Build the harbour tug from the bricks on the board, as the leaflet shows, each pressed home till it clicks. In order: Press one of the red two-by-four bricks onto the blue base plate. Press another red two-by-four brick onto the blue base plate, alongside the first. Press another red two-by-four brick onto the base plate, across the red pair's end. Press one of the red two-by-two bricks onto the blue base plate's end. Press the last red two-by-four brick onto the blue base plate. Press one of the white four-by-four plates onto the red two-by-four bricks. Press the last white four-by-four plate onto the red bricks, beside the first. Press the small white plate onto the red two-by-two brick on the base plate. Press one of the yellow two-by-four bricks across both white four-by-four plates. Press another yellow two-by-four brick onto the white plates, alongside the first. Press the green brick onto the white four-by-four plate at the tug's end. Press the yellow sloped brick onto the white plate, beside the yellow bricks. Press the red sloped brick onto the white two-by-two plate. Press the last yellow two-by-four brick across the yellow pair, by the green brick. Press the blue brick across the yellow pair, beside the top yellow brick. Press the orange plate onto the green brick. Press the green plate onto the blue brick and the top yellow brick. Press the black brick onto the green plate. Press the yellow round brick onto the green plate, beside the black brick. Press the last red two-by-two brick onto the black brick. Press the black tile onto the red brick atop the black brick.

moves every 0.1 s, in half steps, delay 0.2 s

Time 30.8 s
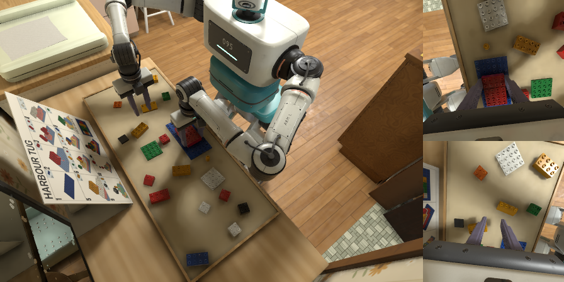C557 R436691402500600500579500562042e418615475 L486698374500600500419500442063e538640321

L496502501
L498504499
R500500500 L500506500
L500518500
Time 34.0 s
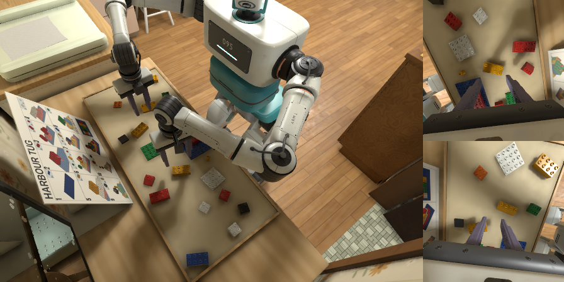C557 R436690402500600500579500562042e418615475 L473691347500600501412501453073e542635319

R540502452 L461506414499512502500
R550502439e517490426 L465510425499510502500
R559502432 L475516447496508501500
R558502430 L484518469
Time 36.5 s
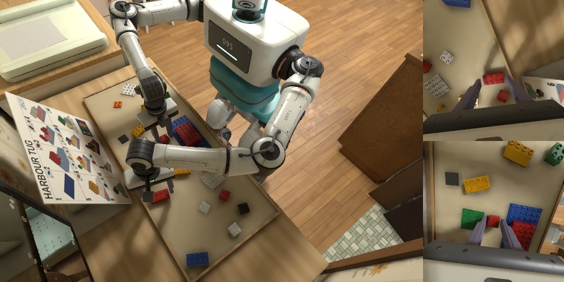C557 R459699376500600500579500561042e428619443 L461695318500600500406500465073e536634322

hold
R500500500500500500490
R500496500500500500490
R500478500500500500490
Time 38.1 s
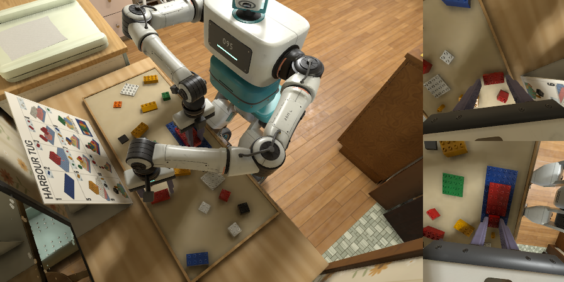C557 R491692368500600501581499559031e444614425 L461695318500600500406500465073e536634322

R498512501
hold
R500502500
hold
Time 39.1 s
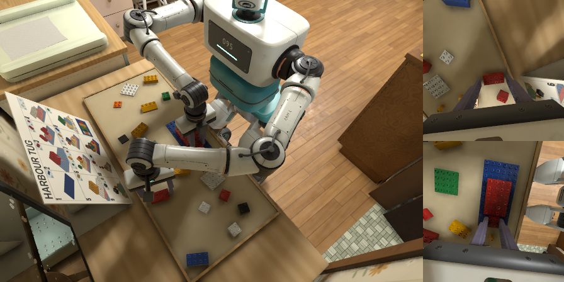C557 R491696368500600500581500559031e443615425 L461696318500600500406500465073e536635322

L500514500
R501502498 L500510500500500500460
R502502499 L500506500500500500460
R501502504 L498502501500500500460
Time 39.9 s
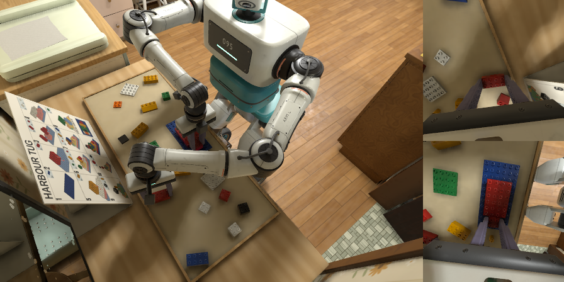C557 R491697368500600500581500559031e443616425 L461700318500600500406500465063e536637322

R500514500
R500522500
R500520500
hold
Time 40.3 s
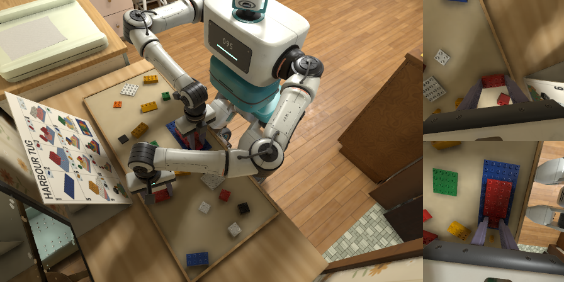C557 R491697368500600500581500559031e443616425 L461700319500600500406500465063e536637322

R500510500
R500504500
R500502500
hold
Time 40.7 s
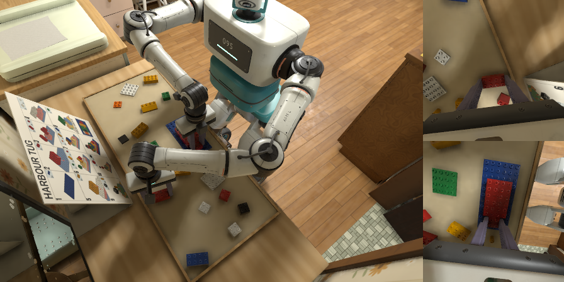C557 R491698368500600500581500559031e443616425 L461700319500600500406500465063e536637322

hold
R500502500500500500510
hold
hold
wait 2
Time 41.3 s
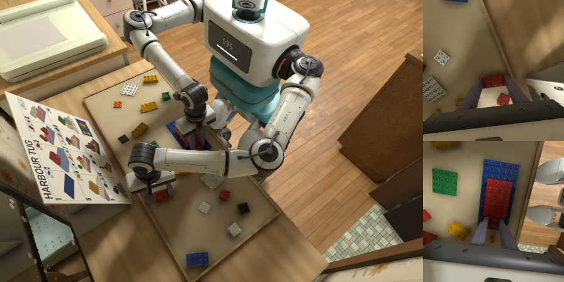C557 R491698368500600500581500559040e443616425 L461700318500600500406500465063e536637322

hold
R500488500
R498470501
R487462512500496500500
R468470531500490500500
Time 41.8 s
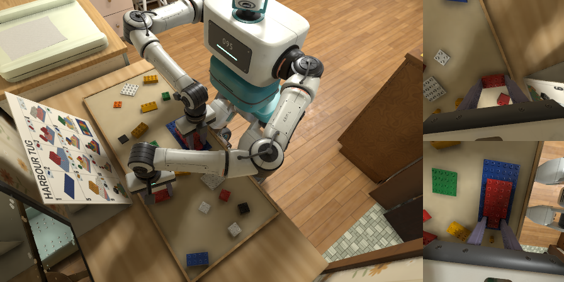C557 R491696368500600500581500559041e443615425 L461700318500600500406500465063e536637322

R446482550500486500533
R430492565500482500500
R422498574502478499500 L500488500
R419500577502478501500 L500468500
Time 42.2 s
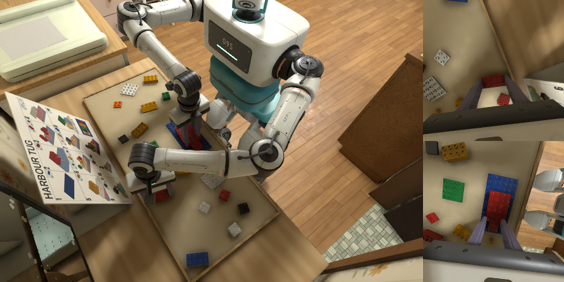C557 R482691376500600499576501565041e433612437 L461700318500600500406500465063e536637322

R419500577502478501500 L502454508
R419500577502478499500e459500600 L504456522500496500500
R419502577502478499500 L506468546500494500500
R419502577502480501500 L509482577500492500500
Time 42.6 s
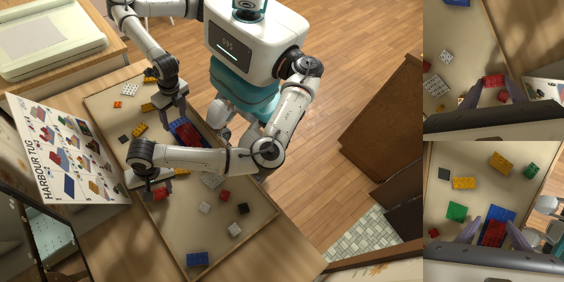C557 R466690391500600499565501576074e424613453 L461694319500600500406500465063e536634322

R420502574502480501500 L513490597500490500500
R420502574502478499500 L515496604502490499500
R419502577502478499500 L516498606504490499500
R419502577501478502500e507508598 L514498607502490499500
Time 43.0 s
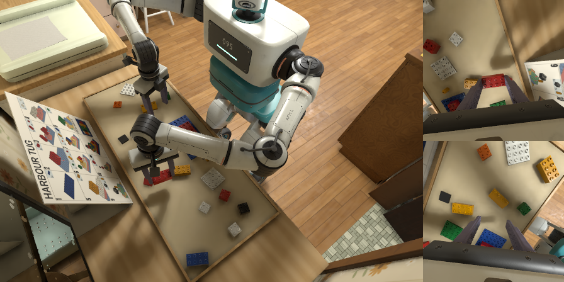C557 R448691407500600500552500585074e418615476 L463689334499600499409499459063e537633321

R419502577501478502500 L514496607501490498500
R418500575502478501500 L516498606501488498500
R422502574502480501500 L513498605502488499500
R427504568501480502500 L513498605502490499500
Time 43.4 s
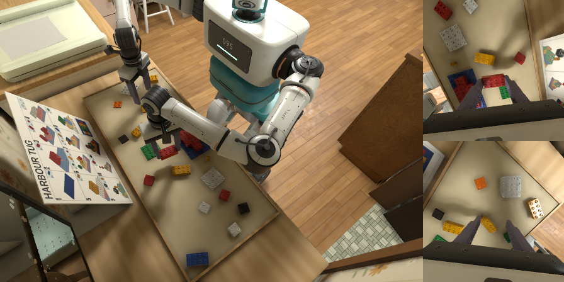C557 R428691426500600499535501594074e420619503 L467688360500600500413500451063e530634325

R440510556500484500500 L514500602502490499500e457492532
R459518538502490499500 L513504598500490500500e459472531
R479518519502494501500 L510510583500492500500e465482529
R492512507 L507522558502494499500e477504522
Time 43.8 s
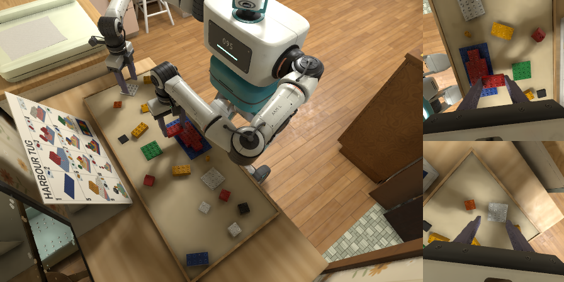C557 R414693440501600499523501597074e424622515 L470689383500600500417500444063e521632332

L505530532
L502530512
L499524502
L500516500
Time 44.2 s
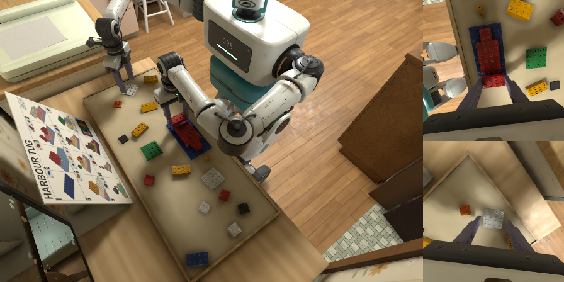C557 R412695441500600500521500598074e424622515 L471693394500600500419500441063e517633336

L499508498
hold
L500502500
hold
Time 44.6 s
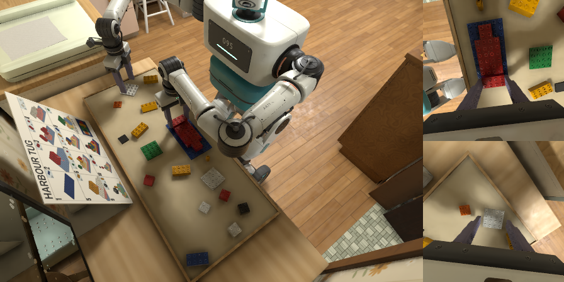C557 R412695441500600500521500598074e424622515 L471696394500600500419500441063e518635336

hold
hold
L501502498
L505504496
L504506499
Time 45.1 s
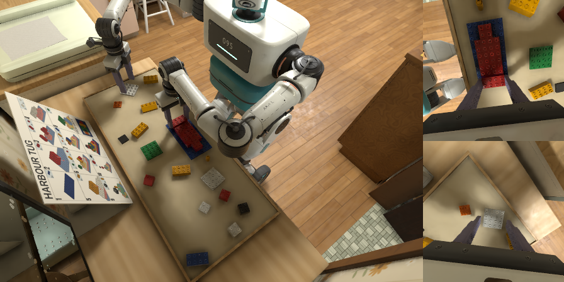C557 R412695441500600500521500598074e424622515 L471697394500600500419500441063e518635335

L502506499
L499504502
hold
L498500501
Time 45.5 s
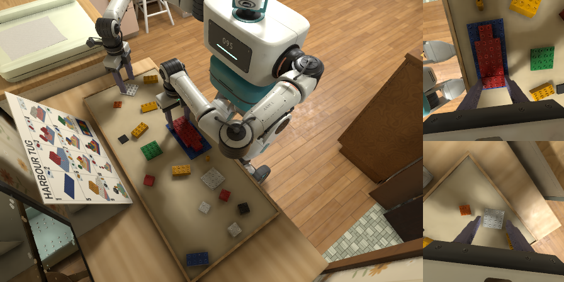C557 R412695441500600500521500598074e424622515 L472698394500600500419500441063e518635335

L499502496
L501502498
L504502499
hold
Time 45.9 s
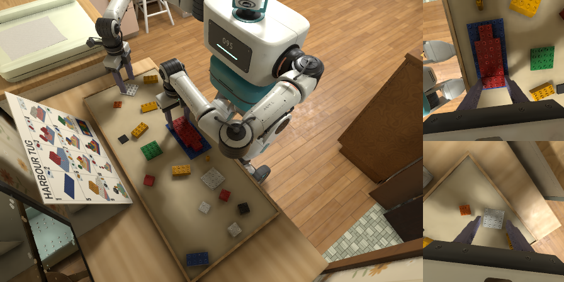C557 R412695441500600500521500598074e424622515 L471698394500600501419500441063e518636335

L502506499
L500516500
L500528500
R500502500 L500530500
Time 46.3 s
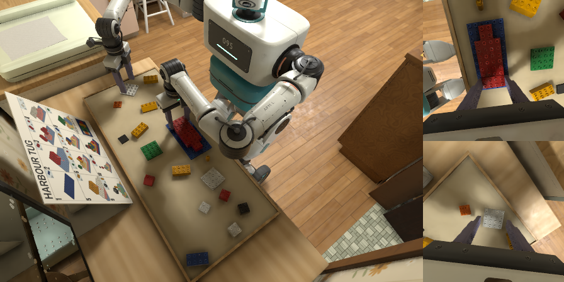C557 R412695441500600500521500598074e424622515 L472698394500600500419500441063e518636335

hold
L500514500
L502504499
L502502499
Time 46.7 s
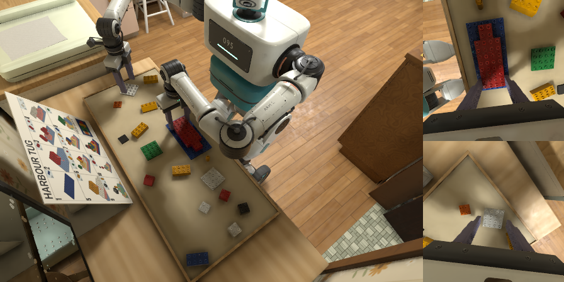C557 R412695441500600500521500598074e424622515 L472699394499600500419500441063e518636335

hold
hold
hold
L500502500500500500510
hold
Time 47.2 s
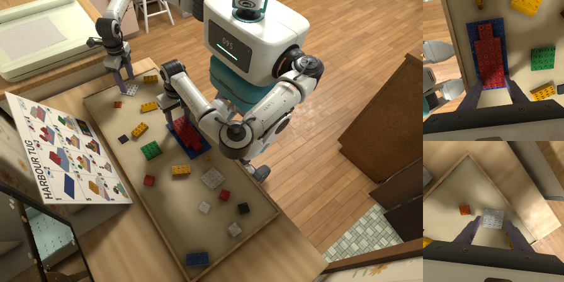C557 R412695441500600500521500598074e424622515 L472699394499600500419500441063e518636335

hold
hold
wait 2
L500496500
L500478500
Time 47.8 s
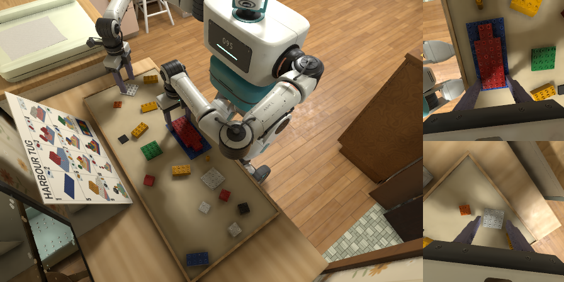C557 R412695441500600500521500598074e424622515 L472699394500600500419500441073e518636335

L501462498
L511462480500498500500
L525472457500496500500
L540484433500494500500
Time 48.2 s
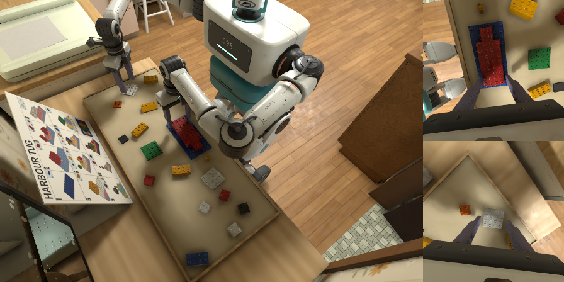C557 R412695441500600500521500598074e424622515 L472694393499600500419499441073e518634335

L550492416500494500500
L554498408499494498500
L555502406499492498500
L555502406499492498500
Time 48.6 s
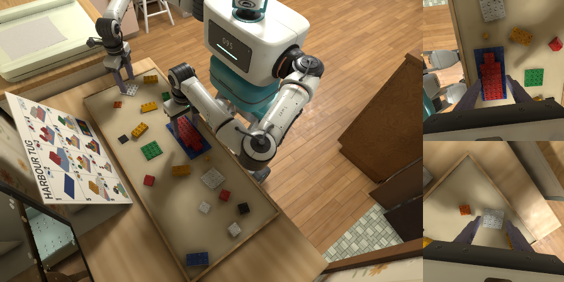C557 R412695441500600500521500598074e424622515 L481690378499600500422499438073e531632325

L555500406499494498500
L556500408499494498500
L556502408499494498500
L551506413500494500500
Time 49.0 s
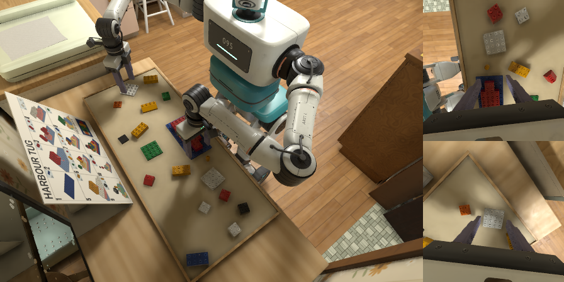C557 R412695441500600500521500598074e424622515 L495691354499600500426500433073e558632314

L545508421500494500500
L533516444
L519522467498496499500
L508518485
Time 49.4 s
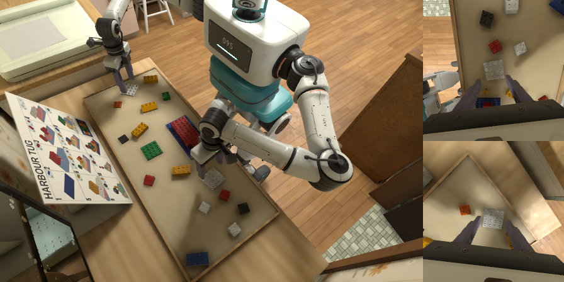C557 R412695441500600500521500598074e424622515 L504692339499600501428500430073e573633313

L501508496
L500504500
hold
hold
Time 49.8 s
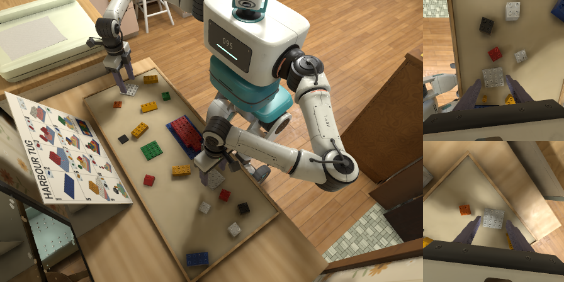C557 R412695441500600500521500598074e424622515 L506695336500600500429500430073e577634313

hold
L500510500
L500520500
L500526500
L500524500
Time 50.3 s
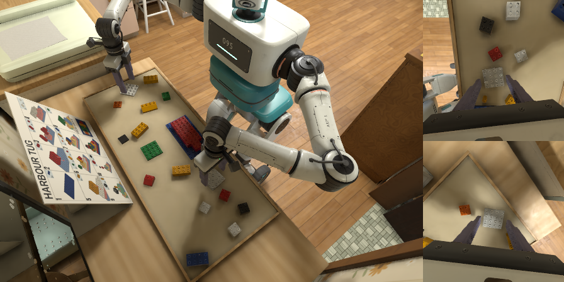C557 R412695441500600500521500598074e424622515 L506696336500600500429499430073e577634313

L500520500
L500514500
L500508500
hold
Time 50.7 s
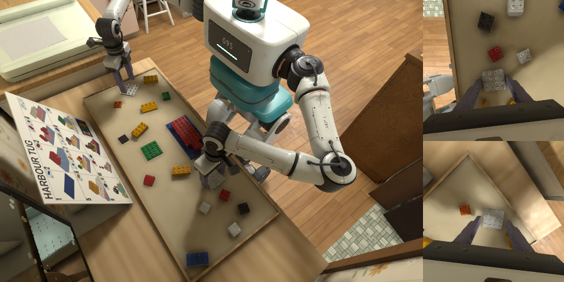C557 R412695441500600500521500598074e424622515 L506702336500600500429500430073e577636313

hold
L500500500500500500460
L500500500500500500460
L500500500500500500460
L500500500500500500460
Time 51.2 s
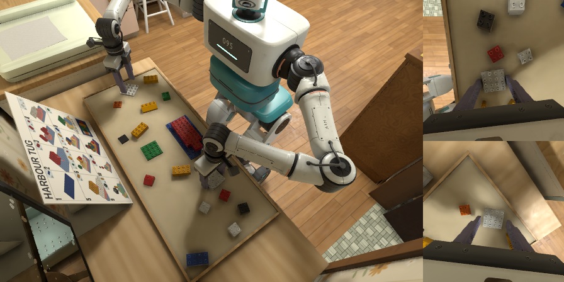C557 R412695441500600500521500598074e424622515 L506702336500600500429500430073e577637313

L500496500500500500490
L500480500500500500490
L499464502500502500490
L493458511
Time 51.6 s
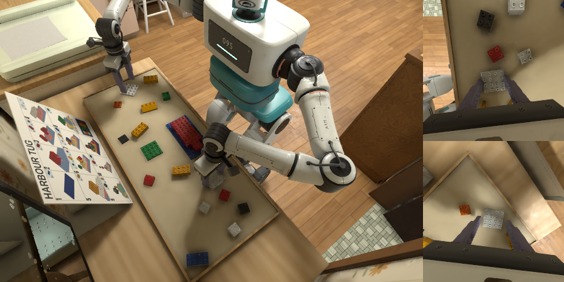C557 R412695441500600500521500598074e424622515 L506701336500600500429500430063e577636313

L487460525502504499500
L475468547502506499500
L463480565499508498500e433488499
L457488578500508500500
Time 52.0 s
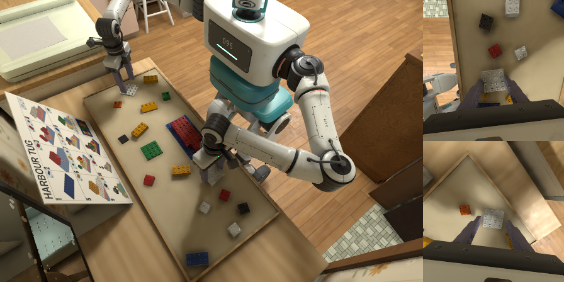C557 R412695441500600500521500598074e424622515 L504693340499600500427500431063e572634313

L454492583500508500500
L455496585500508500500
L454498583500508500500
L455498580502508501500
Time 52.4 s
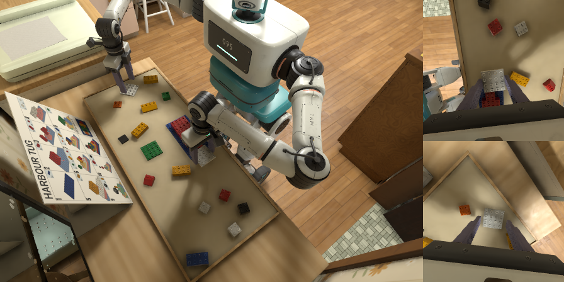C557 R412695441500600500521500598074e424623515 L494690357500600499423500436063e552632315

L461500572502508501500
L471506555501506502500
L478510538
L487512521
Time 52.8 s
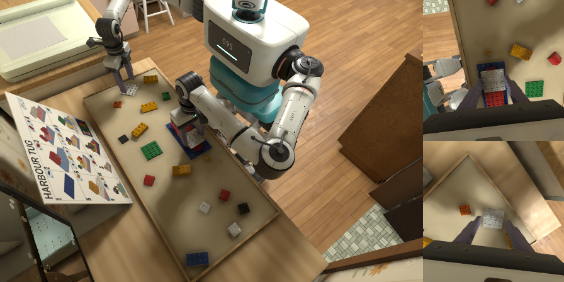C557 R412695441500600500521500598074e424623515 L486690372501600500420500440063e539632320

L495512506
L500510500
L502508499
L500506500500502500500
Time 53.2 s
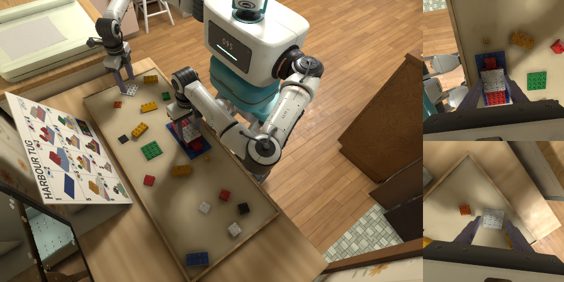C557 R412695441500600500521500598074e424623515 L483692378500600500419500441063e534634323

L500504500
hold
hold
hold
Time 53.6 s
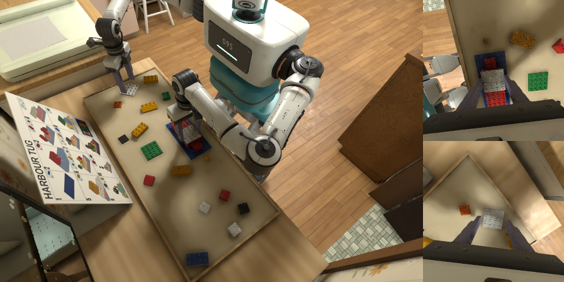C557 R412695441500600500521500598074e424623515 L483694378500600500419500442063e534634323

L500502500
L501506502
L501506502
L500506500
L502504499
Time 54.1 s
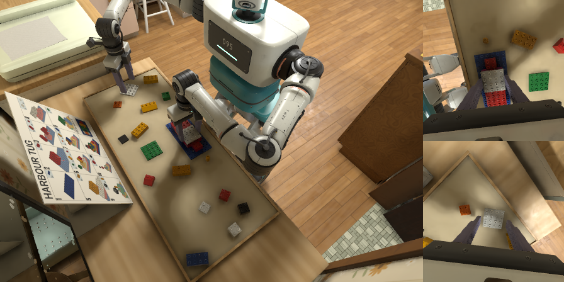C557 R412695441500600500521500598074e424623515 L483695378500600500419500442063e534635323

hold
hold
L503502503
L501502502
L498502501
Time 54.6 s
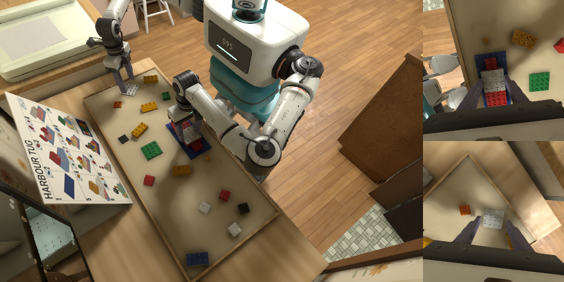C557 R412695441500600500521500598074e424623515 L483695378499600500419499441063e534635323

hold
L500504500
L500508500
L500510500
L500508500
L500506500
L500504500
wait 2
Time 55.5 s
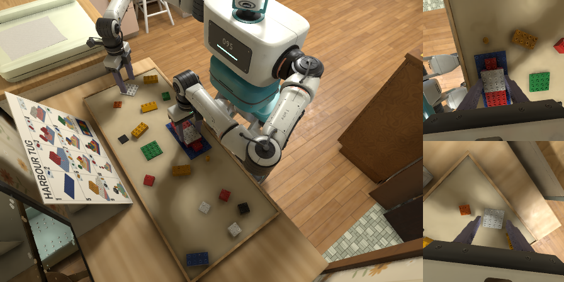C557 R412695441500600500521500598074e424623515 L483695378499600500419499441063e534635323

R499510498 L500504500500500500510
R499522498 L500504500500500500509
R500528500
R500526500
R500520500
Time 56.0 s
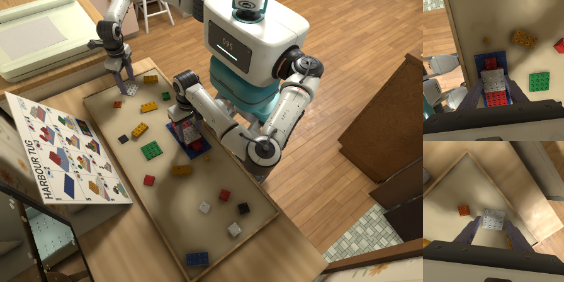C557 R412698441500600500521500598074e424623515 L483695378499600500419499441066e534635323

R500514500
R500508500
hold
hold
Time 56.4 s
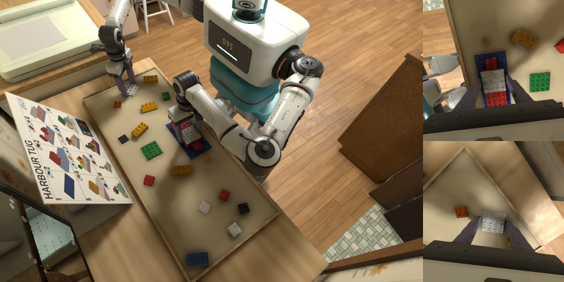C557 R412702441500600500521500598074e424625515 L483696378499600500419499441072e534635323

R500500500500500500460
R500500500500500500460
R500500500500500500460
hold
R500500500500500500460
R500500500500500500490
R500500500500500500490 L500494500
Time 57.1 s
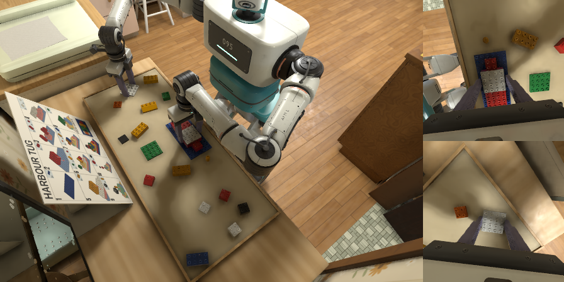C557 R412702441500600500521500598063e424625515 L483696378499600500419499441072e534635323

R500500500500500500490 L500480500
L500476500
L500484500
L500494500
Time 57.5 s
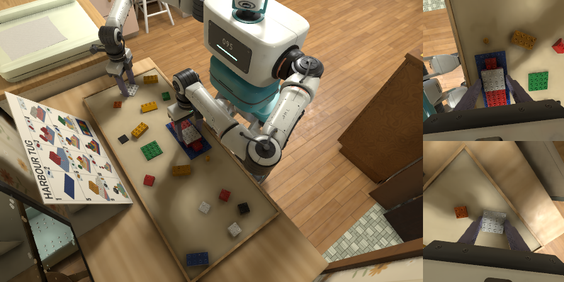C557 R412702441500600500521500598063e424625515 L483693378499600500419499441072e534634323

L500498500
hold
L500500500500500500466
L499500498
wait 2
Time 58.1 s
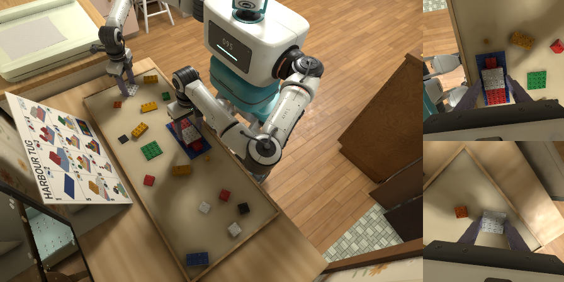C557 R412702441500600500521500598063e424625515 L483691378499600500419499441072e534633323

hold
hold
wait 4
L500504500
L500510500
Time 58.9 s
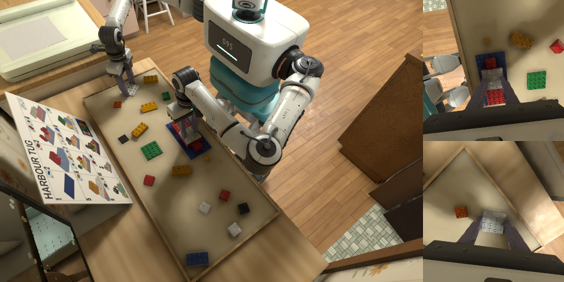C557 R412702441500600500521500598063e424625515 L483691378499600500419499441038e534633323

L500516500
L500522500
L500532500
L500540500
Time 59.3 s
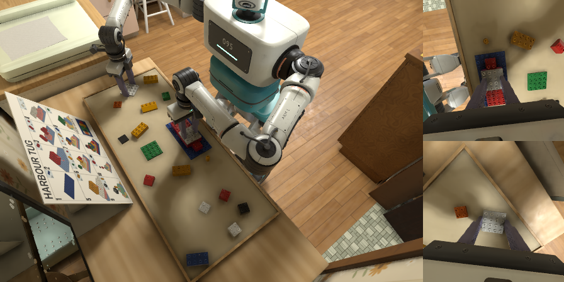C557 R412702441500600500521500598063e424625515 L483693378499600500419499441038e534634323

L500546500
L500546500
L500542500
L498502499
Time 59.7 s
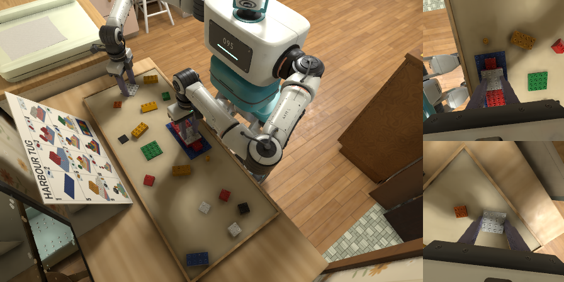C557 R412702441500600500521500598063e424625515 L483693378499600500419499441038e534634323

R498502499
hold
hold
hold
